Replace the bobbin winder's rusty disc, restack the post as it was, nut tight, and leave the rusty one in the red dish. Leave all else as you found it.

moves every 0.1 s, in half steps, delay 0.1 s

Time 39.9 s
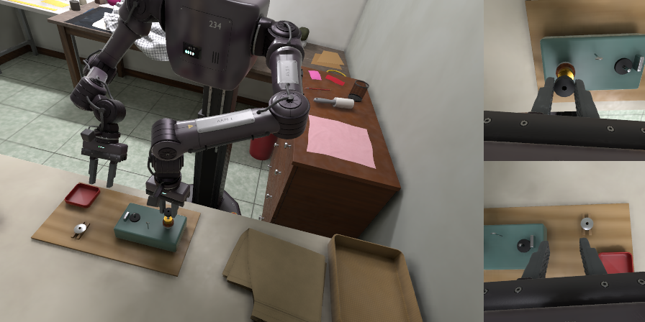C543 R422667384494584446401500511041e391631488 L475674372499600495404501529027e547582387

R508498501500498500500 L577474489473502507500e589470507
R527502495500492500500 L589482488473502507500e599484519
R550506486499486502500 L591486488473502507500e607498531
R573508478497480501500 L591486488473500507500
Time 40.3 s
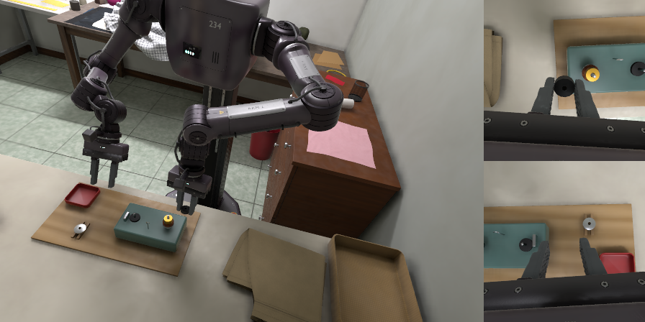C543 R426668383496584446400500507041e392631486 L492668369494596474405502530027e569577392

R589510474498474499500 L591486488473500507500
R595510475498472499500 L584486490473502505500
R597510474498472499500e525508454 L575488490476502504500
R597512476496472498500e530506454 L556490492483500503500
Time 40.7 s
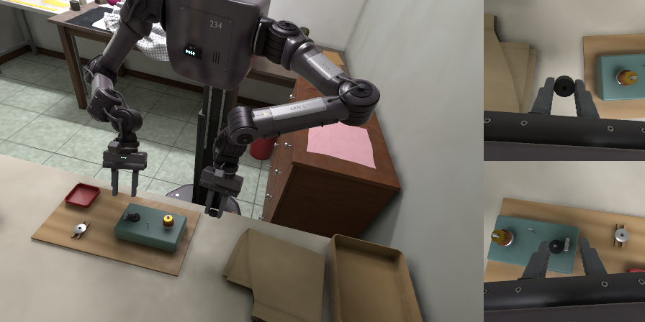C543 R444670378505583445400500490041e395632479 L509665367489590457405503530027e587577402

R594514477496474498500e530504452 L537492497488500503500
R587518478498482499500e532502453 L516494498
R578518483498488499500e533500460
R558516489
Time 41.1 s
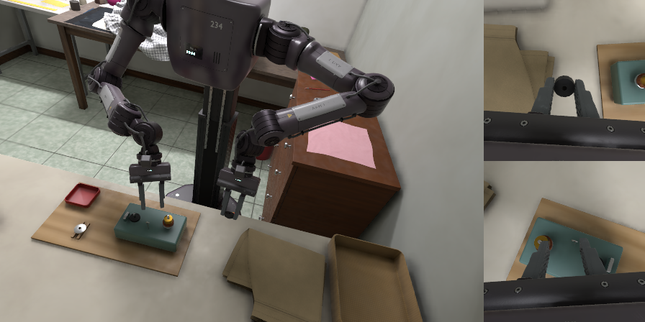C543 R467674372516583446404500471041e403633467 L518664366487585449405504530027e598576411

R537512495
R517504501500500500500
L500498504
hold
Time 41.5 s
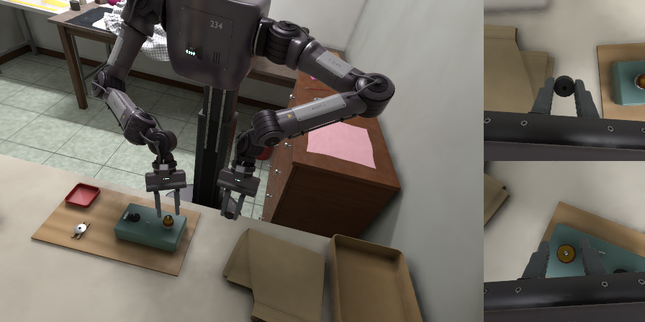C543 R475677370517582446405500469041e406633465 L518664366487585449405504530027e598576411

hold
R499500502
hold
L497498503
